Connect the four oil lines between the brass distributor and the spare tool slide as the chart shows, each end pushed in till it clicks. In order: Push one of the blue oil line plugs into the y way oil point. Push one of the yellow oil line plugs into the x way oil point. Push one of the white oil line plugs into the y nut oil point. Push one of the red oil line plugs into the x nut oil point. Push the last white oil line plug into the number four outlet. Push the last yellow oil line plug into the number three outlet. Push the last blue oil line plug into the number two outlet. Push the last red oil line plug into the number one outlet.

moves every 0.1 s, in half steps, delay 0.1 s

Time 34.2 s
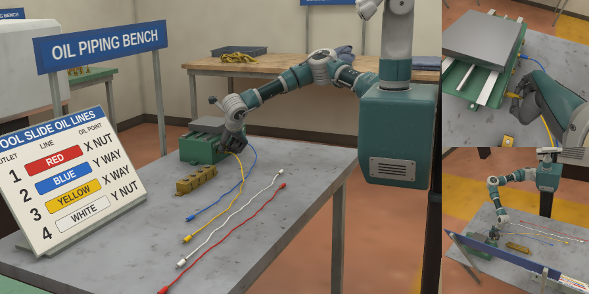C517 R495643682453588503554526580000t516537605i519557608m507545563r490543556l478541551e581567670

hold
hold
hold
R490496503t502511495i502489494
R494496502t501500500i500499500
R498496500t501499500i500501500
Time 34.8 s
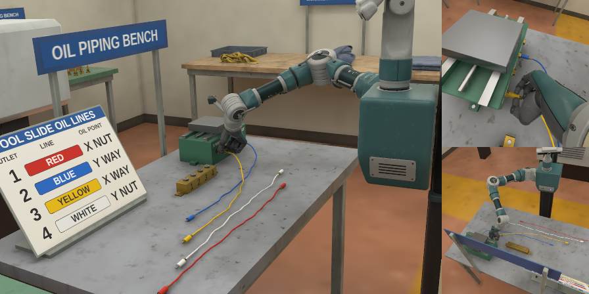C517 R495643683452588503554527580000t515537605i519558608m507545563r490543556l478541551e581567670

R502498498t501498500i499501500
R508494497t500497501i500502500
R510486497t500497500i500502499
R512476497t500496501i500504500
R514470499t501498500m500499504r500498503l500499501
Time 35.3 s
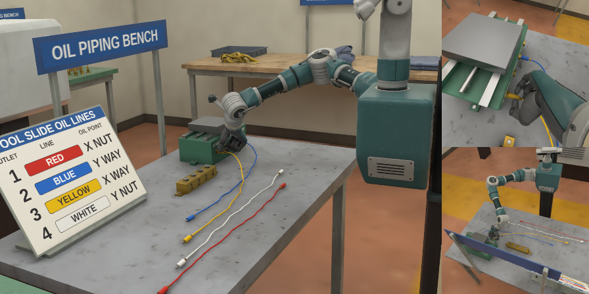C517 R496641683452588502553527580006t516532606i519561608m507545563r490543556l478541551e583566671

R518462501i499502500m500500506r500497504l501498505
R524456498500504498500t501499500m500500506r500499506
R537456484502518498500m499500506r500500504
R548462471504532496500t501499501m499499505r500500502l500500502
R553478457508548495500r500500502l500500502e485480489
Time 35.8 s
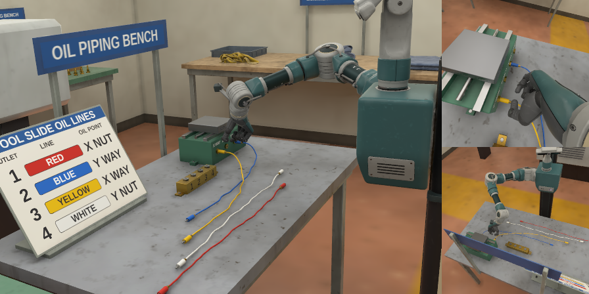C517 R504631681453588509562525574008t517530606i518564608m506543572r490541562l479539556e588561672

R551494449508558493500m500500502r500500502e465486482
R550504445508564493500r500500502l500500502e455496479
R552508445509564491500r500500502e455502479
R552510445509564491500
R552512445507564488500l501500501
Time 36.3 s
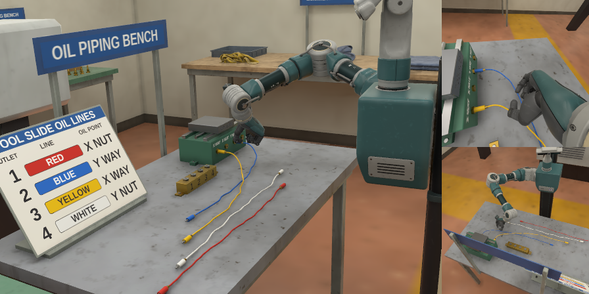C517 R517631669471589536593516534008t517530607i518564608m506543574r490541565l478539559e578560668

R549516447505564488500
R549518447503564488500e465504480
R549524447503564488500e471502482
R549530447501564488500e481514491
R551540449499564488500e488536501
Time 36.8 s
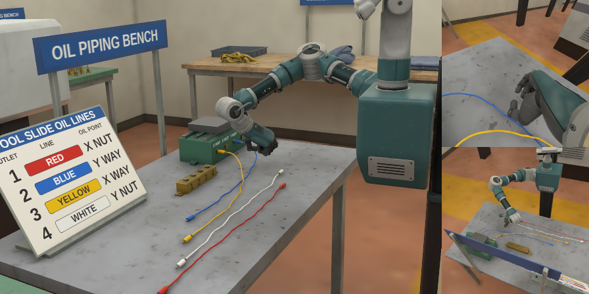C517 R531636657504589546598506481008t517530607i518564608m506543574r490541566l479539560e571562664

R547540453499562488500e496538506
R530526468499540492500e498524504
R513510485
R502500496500502500500
hold
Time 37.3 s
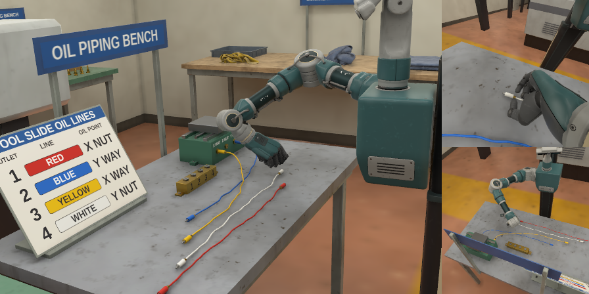C517 R538642651522588542589500454008t517530607i518564608m506543574r490541566l479539560e571567665

hold
R512516499500502500500
R522532499
R528542502500502500500
R522536501
R516530499500502500500
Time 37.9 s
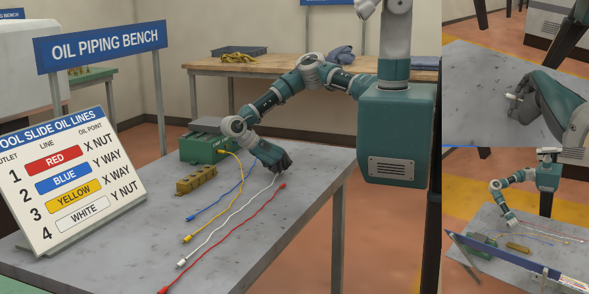C517 R542649651522588541588500453008t517530607i518564608m506543574r490541566l479539560e572570666

R508522499
R504520498
R500518498
R500512496
hold
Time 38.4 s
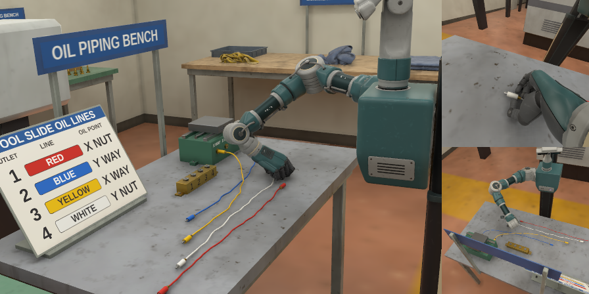C517 R543653651523588541588500452008t519530606i518563607m506543574r490541566l479539560e572573667

hold
Rt499503500i500498501
Rt499505500i500496501
hold
R502506500i500496501
Ri500496501
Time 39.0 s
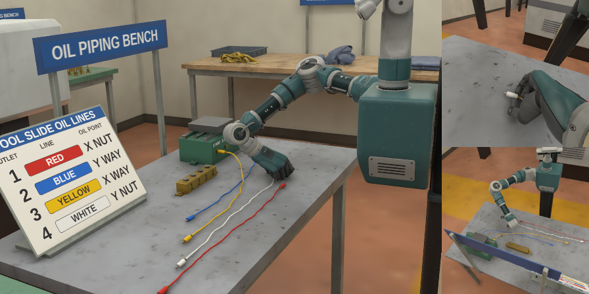C517 R543653651523588541588500452002t519534606i518560607m506543574r490541566l479539560e572573666

Rt499497501i500498501
Rt499500499i500498499m500500499l500500499
Rt500504498i501496498m500500497r500500497l500500497
R500506500t500506498i501494498
Rm500500497r500500497l501500497
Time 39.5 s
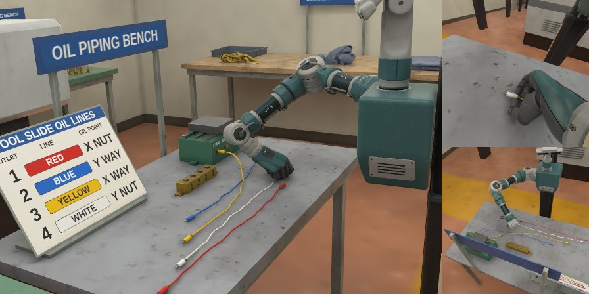C517 R543653651523588541588500452000t519535605i519557606m506543572r490541564l479539558e572573667

Rm500500497r500500497
Rt500506498m500500497l501501498
Ri501495498m500500497r500500497l500500498
hold
R502500500m500500497r500501497l500500498
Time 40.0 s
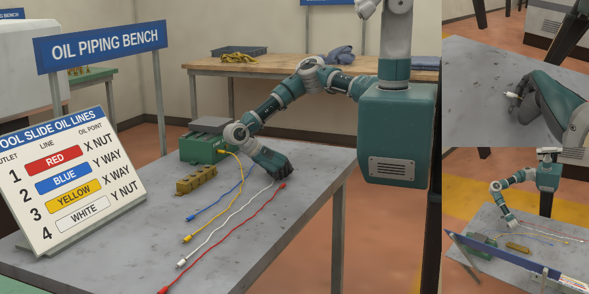C517 R543653651523588541588500452000t519535605i519557606m506543567r490540559l479539554e572573667

R502492500
R502484502500498502500m500500497r500501498l500501498
R500478506500494502500t500505498i500495498m500501498r500501498
R499472520502484504500t500503499i500497499l500501499
R495466544502468506500t500502499m500501500r499501500l500501500
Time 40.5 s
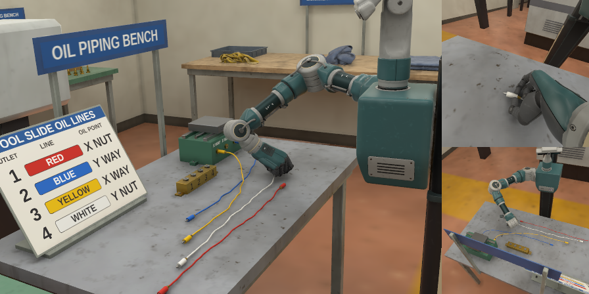C517 R543650653519589542590501456000t518535606i519557607m506544563r490542556l478541551e574570667

R492460564501456508500m500500501r500500501l500500501
R491458576499450508500m500500502r500500502
R489460577499448508500t500503499r500500501
R491462580501448508500t500504498i500496498m501500500
R491470582501448508500t501505498i501495498m500500499r500501499l501501499e557476518
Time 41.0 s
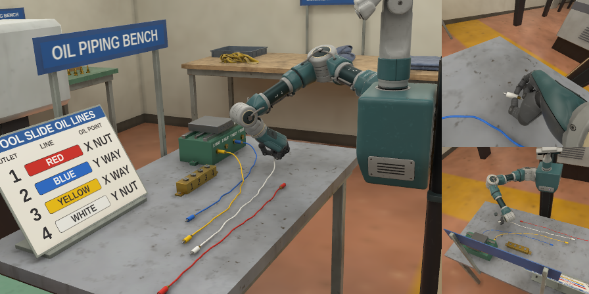C517 R540640672494590544600508497001t518535606i519557607m506544565r490542558l478541552e585563672

R489482583499448510500t501506498m500501498r500501498e561482518
R488494587495448508500i501494497l500501499
R488504589495448508500t501506497e567516522
R488510591495448508500t500507497i501493497e573538525
R488514591495446508500e575546523
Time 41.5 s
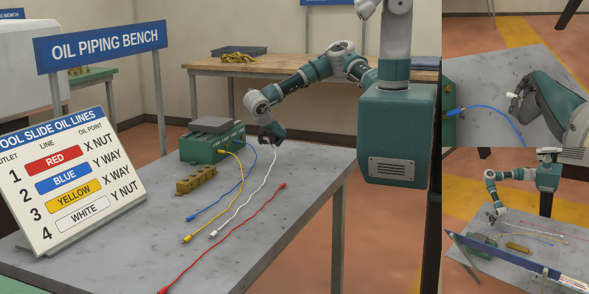C517 R535640694469590532590517540001t518535606i519557607m506545563r490543556l478542551e601564677

R488512593494446508500e569538516
R484512591494448508500e561538512
R481510583495452508500e544538509
R478510567495458508500e528522504
R473508548496466506500e508508501
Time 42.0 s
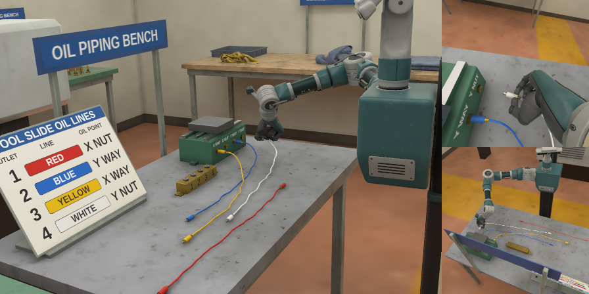C517 R531643715455589510564524573000t518535606i519557608m506545563r490543556l478542551e614572680

R466504534498474504500e490506499
R471502520498482502500
R484502507
Rt501506498i501494497
Rt501503499i501496498
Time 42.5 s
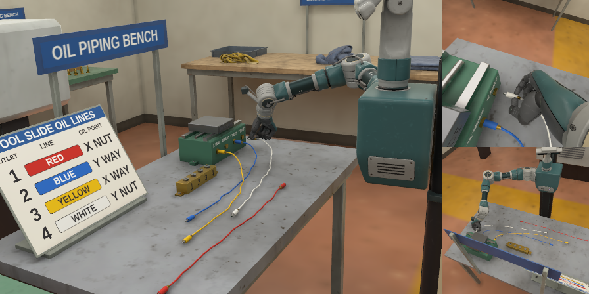C517 R525644720452588502553527580001t518535606i519557608m506545563r490543556l478542551e612573679

Ri501497498m500499501r500500501
Rm500499502r500499501l501499501
R496498498r500499502
R490496499500504500500l501499502
R486494501
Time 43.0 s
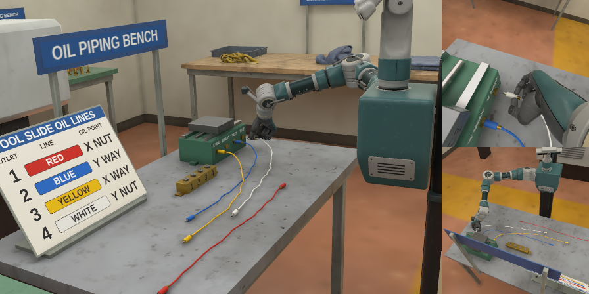C517 R524644720452588503554527580001t518535607i519557608m506544565r490542558l479541552e611573679

R486494501500504500500
R490496501
R492498501502502500500
R492498499
R492498499
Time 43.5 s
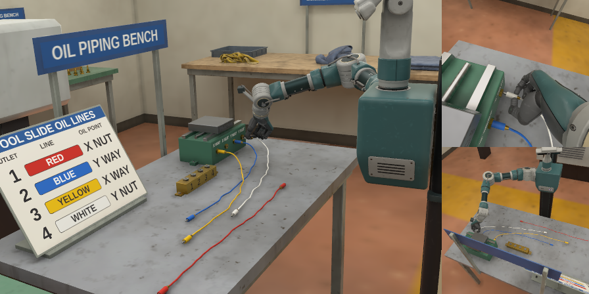C517 R521643721453588504556526579001t518535607i519557608m506544565r490542559l479541553e607573679

R494496502
Rt501504498
Rt501505498i500496498r500500499l500501499
Rt501506497i500495497m500500499r500501498
Rt502506497i501494497m500501498l500501498
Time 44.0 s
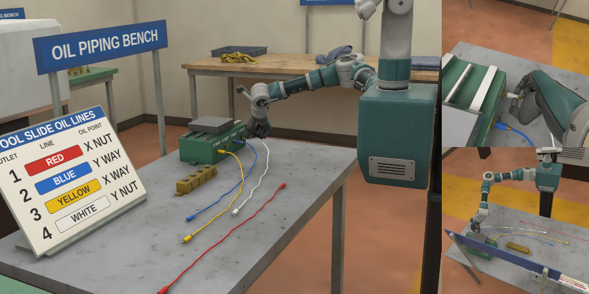C517 R521643722453588504556526579000t517535606i518557607m506544565r490542558l478541552e607573679

Rt502509496i502492496m500500499l500500499
R496498500t503516491i503486491r499500500
R492498501t504521487i504481487
R488498503t504521486i504480486
R488498505m500501499r500500499
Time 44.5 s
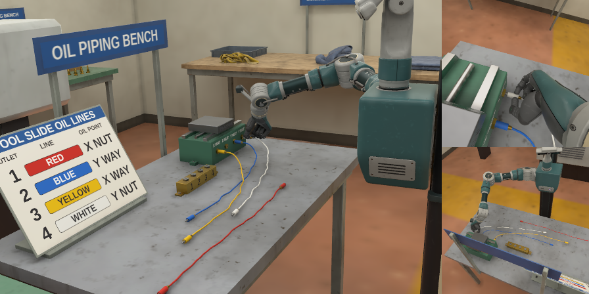C517 R520643722453588504556526579000t517536606i518557608m506544564r490543557l478541551e605573679

R486498505
R484498505
R482496507
R484496507
hold
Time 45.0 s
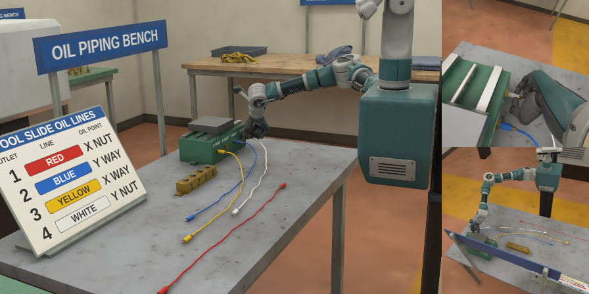C517 R518643723453588504556526579000t516537605i518557608m506545563r490543556l478541551e603573678

R488496503500500502500t504520487
hold
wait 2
R492496501t503511495i502489494
R494498500t501500500i500499500
R498496500t500499500i500501500
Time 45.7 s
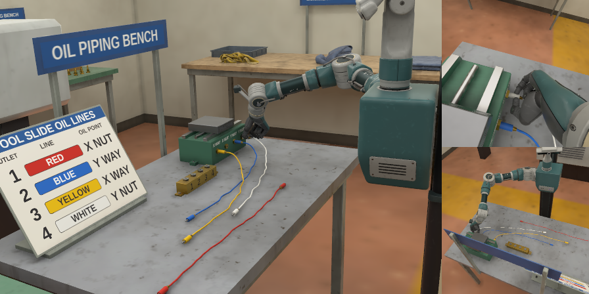C517 R518643723452588504556527578000t514537605i518557608m506545563r490543556l478541551e603573678

R502496496t501498500i500502500
R506488494t501497500i500502500
R510480497t501497501i500502500
R514470499t501497500i499504499m500499504r500499502l500499502
R516468499t501497500m500498507r500498506l501497503
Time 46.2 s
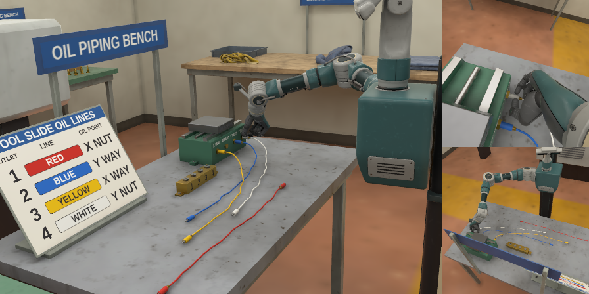C517 R519640723452588504556527579006t516533606i518562608m506545564r490542557l478541552e606572679

R522456493500502500500t501498501m500498508l501498505
R527450484500506498500t501499501m500500506
R529458448502520496500m500500504r500500502l500500503
R524474413506534496500r500500502e494482498
R515490387508544497500r500500502l500500502e472480494
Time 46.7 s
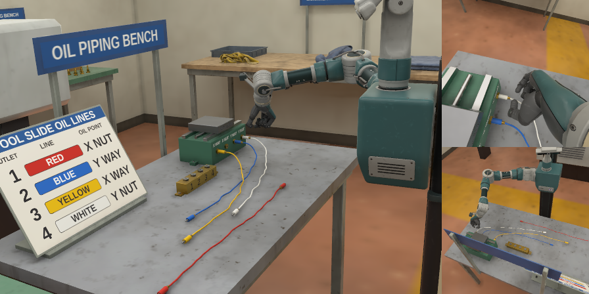C517 R525630715455588511566525571008t517531606i518564608m506543573r490541563l478539557e611568679

R512498380506548494500r500500502
R510504376506548494500r500500502l501500502
R510504378506548494500
R510506376506550492500
R510508376505550492500e417496477
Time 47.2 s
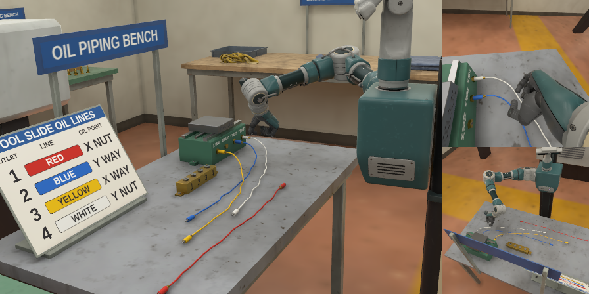C517 R529631686468589534590517540008t517531606i518564608m506543574r490541566l479539560e596565676

R508510376503548492500e412480466
R510512378503548492500e413462456
R510512380503548492500e415474454
R510514380501548492500e423486455
R510518380501548490500e425494453
